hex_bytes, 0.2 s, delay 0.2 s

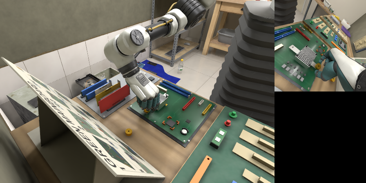R 39 409 423, 0 100 0, 81 0 -58, 16, tips 15 25 124, 15 69 126, 6 43 74, -10 40 66, -21 39 59. Base. Camera 441, 1 62 78, 100 -1 0

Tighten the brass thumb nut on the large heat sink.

8057FD7FE800800800D49800800800800800800800800800800800800800800800800800800
